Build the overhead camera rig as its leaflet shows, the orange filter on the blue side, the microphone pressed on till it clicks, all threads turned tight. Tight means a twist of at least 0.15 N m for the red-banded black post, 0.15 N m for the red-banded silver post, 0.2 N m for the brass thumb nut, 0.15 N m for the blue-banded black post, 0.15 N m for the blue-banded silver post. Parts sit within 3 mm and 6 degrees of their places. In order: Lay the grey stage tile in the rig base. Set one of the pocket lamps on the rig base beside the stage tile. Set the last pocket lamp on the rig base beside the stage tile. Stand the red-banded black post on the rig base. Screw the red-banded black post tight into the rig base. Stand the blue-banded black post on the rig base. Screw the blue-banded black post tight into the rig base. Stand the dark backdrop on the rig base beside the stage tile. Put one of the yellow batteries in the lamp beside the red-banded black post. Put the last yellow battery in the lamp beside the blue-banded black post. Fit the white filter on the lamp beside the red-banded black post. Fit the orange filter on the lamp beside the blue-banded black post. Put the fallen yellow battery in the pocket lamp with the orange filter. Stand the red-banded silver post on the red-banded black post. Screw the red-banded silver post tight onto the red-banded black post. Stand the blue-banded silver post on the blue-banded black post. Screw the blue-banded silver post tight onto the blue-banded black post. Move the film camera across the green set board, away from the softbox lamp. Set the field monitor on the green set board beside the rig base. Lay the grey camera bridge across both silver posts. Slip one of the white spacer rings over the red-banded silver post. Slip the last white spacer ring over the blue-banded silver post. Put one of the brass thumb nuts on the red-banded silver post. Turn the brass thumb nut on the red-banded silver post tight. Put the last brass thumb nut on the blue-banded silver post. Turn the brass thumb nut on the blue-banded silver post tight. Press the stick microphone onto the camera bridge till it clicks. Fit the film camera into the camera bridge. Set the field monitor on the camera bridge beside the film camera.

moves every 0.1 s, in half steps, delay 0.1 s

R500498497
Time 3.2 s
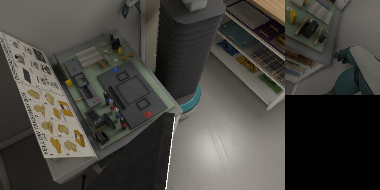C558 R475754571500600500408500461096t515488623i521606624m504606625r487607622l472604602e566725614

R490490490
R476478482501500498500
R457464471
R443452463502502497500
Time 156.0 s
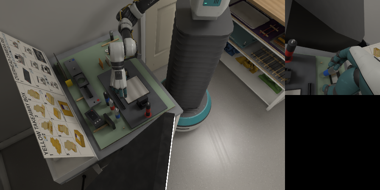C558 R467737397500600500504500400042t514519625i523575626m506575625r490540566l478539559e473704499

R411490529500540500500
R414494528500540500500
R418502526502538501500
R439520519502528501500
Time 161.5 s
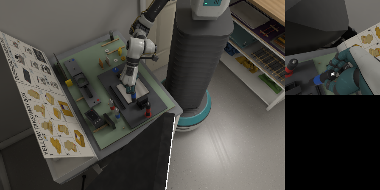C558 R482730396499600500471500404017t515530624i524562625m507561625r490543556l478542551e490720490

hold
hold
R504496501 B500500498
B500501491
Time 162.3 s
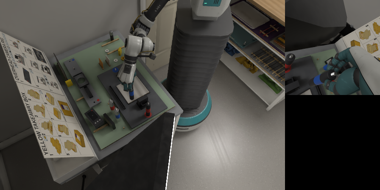C558 R477731401500600501467501406017t515530624i524562625m507561625r490543556l478542551e491720494

B499508433
B499509426
B500510422
B500511418
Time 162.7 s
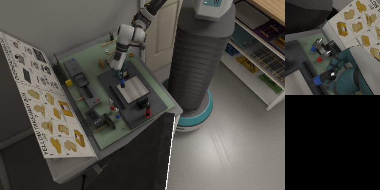C558 R463730422500600501450501413017t515530624i524562625m507561625r490543556l478542551e493720511

B500511418
B500510421
B500509425
B500508430
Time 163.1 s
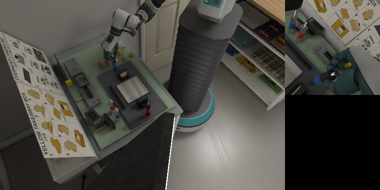C558 R451730452500600501432501427017t515530624i524562625m507561625r490543556l478542551e500720532

B500508439
B500507450
Rt503524492m499488495 B499505461
B500503473
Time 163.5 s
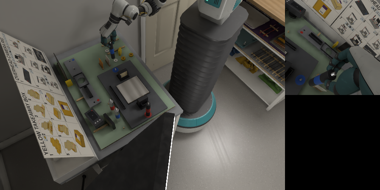C558 R446730477500600501420501440017t515530624i524562625m507561625r490543556l478542551e509720546

B500501486
hold
hold
hold
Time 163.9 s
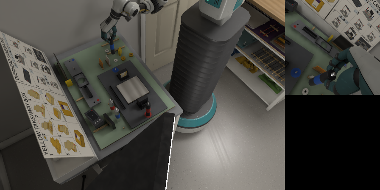C558 R446730484500600501417501445017t515530624i524562625m506561625r490543556l478542551e512720551

hold
R508506476
R513518452500498500500
R516536428500498500500
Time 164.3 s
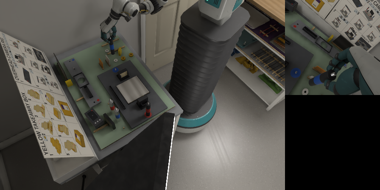C558 R446731483500600501417501445017t515530624i524562625m506561625r490543556l478542551e513721548

R516548422500498503500
R512556440500498503500
R508554469
R505536494
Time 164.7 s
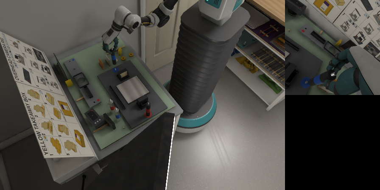C558 R448740469500600501418500443017t515530624i524562625m506561625r490543556l478542551e522728528

hold
R503496500
hold
hold
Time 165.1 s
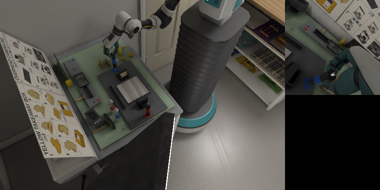C558 R448745468499600501418500443017t515530624i524562625m506561625r490543556l478542551e525729528

hold
R502502501
R500508503
R502514504500498500500
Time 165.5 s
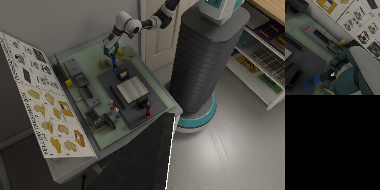C558 R449746468499600501418500443017t515530624i524562625m506561625r490543556l478542551e525729528

R502510501
R503506500
R503500500
hold
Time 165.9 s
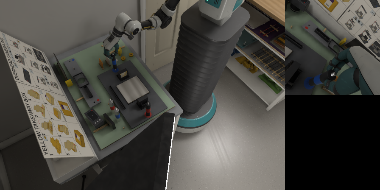C558 R448748468499600501418500442017t515530624i524562625m506561625r490543556l478542551e525730529

hold
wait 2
R503498500
R503502500500502500500
R503504500
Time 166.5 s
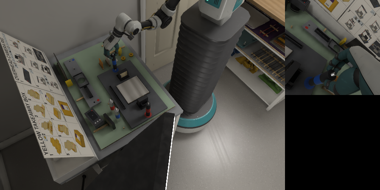C558 R448749468499600501418500442017t515530624i524562625m506561625r490543556l478542551e525730529

R503506500
R503508500
R503508500
R503508500
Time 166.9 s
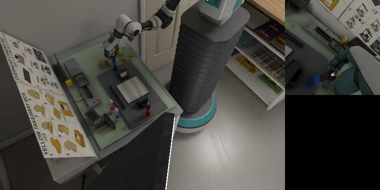C558 R448751468500600501418500443017t515530624i524562625m506561625r490543556l478542551e526730529

R501504498
hold
R503496500
hold
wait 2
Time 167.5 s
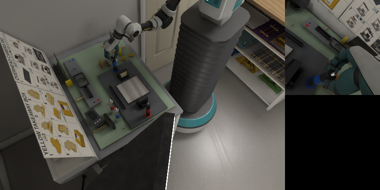C558 R448752468499600501418500443017t515530624i524562625m506561625r490543556l478542551e527730529

hold
hold
Rt501518494i498491497m500491496
R504496498498500499500t501508498i499496499m500496499
Rt500501500i500499500m500499500
Rt500501500i500499500m500499500
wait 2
R504496498500514500500
